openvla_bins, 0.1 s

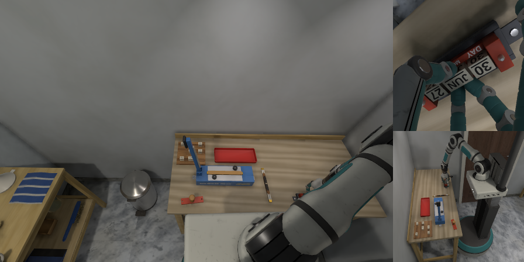R 617 348 961, -1 64 77, 2 -77 64, 15, tips 0 -17 146, 90 -29 145, 9 12 146, -9 12 146, -96 -31 142. Base. Camera 1004, 0 -63 -78

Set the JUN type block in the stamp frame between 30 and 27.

128 128 128 128 128 128 28 128 128 128 128 128 128 129 130 128 127 130 128 128 128 128 128 128 128
